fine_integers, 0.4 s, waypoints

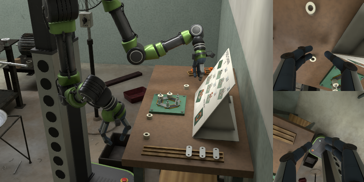R 360 -385 97, 0 0 -100, -77 -64 0, 33, tips 0 -26 145, 12 24 146, -12 24 146. L 538 330 77, 0 -1 -100, 50 -87 1, 31, tips 0 25 145, 12 -24 147, -12 -23 146. Base. Camera 825 -1350 820, -32 84 -44, 94 35 -3
36024,-38527,9722,28449,-13295,51,3261,0,-2553,14544,1152,2412,14616,-1151,2424,14641,53844,32980,7681,30263,8069,-120,3096,0,2453,14489,1152,-2369,14659,-1151,-2337,14630,0,0,0

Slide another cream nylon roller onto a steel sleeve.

36024,-38506,9727,28455,-13297,38,3230,0,-2502,14537,1151,2421,14610,-1152,2405,14632,62401,41198,6137,30307,8081,-21,3121,0,2461,14484,1151,-2377,14657,-1151,-2346,14628,-1,-2,0
